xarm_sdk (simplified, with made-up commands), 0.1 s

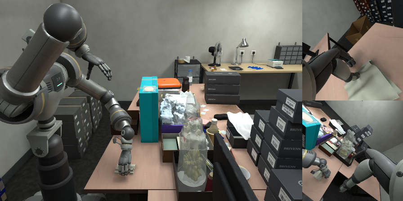R 294 54 542, 0 0 -100, 100 0 0, 81, tips 13 -10 103, 18 89 104, 3 90 105, -11 90 102, -24 88 86. L 369 57 21, 0 0 -100, 10 99 0, 25, tips 12 -20 104, 18 -58 105, 4 -58 105, -10 -58 102, -23 -60 92. Camera 546 -826 773, -2 93 -36, 100 2 -2
right.set_servo_cartesian([294.2, 53.5, 542.5, -180.0, 0.0, 90.0])
right.set_gripper_position(850)
right.move_thumb(12.5, -10.3, 103.3)
right.move_index(17.8, 89.0, 104.3)
right.move_middle(3.3, 89.6, 105.3)
right.move_ring(-10.6, 89.9, 102.2)
right.move_little(-23.7, 87.8, 85.8)
left.set_servo_cartesian([368.8, 56.5, 21.3, -179.9, 0.1, 174.0])
left.set_gripper_position(266)
left.move_thumb(12.5, -20.3, 104.4)
left.move_index(17.7, -58.4, 105.0)
left.move_middle(3.7, -57.8, 105.0)
left.move_ring(-10.5, -58.2, 102.3)
left.move_little(-23.2, -60.1, 92.0)

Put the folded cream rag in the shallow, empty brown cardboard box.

left.set_servo_cartesian([368.9, 56.0, 35.7, -179.9, 0.0, 174.0])
left.set_gripper_position(252)
left.move_thumb(12.6, -20.5, 104.2)
left.move_index(17.7, -57.5, 105.0)
left.move_middle(3.7, -58.7, 105.5)
left.move_ring(-10.4, -57.6, 102.2)
